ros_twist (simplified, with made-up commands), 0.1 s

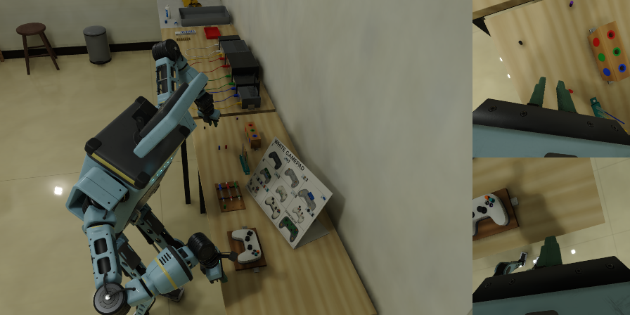R 512 -215 123, 31 17 -93, 49 -87 0, 0. L 83 626 133, 3 41 -91, 100 -2 2, 23. Base. Camera 834 -958 1364, -28 72 -64, 93 38 2

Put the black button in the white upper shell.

right_twist: {linear: {x: 0.000, y: 0.000, z: 0.000}, angular: {x: 0.00, y: 0.00, z: 0.00}}
right_gripper: {position: 0.000}
left_twist: {linear: {x: -0.025, y: -0.001, z: -0.015}, angular: {x: 0.00, y: 0.00, z: 0.00}}
left_gripper: {position: 0.023}
cmd_vel: {linear: {x: 0.000, y: 0.000}, angular: {z: 0.00}}
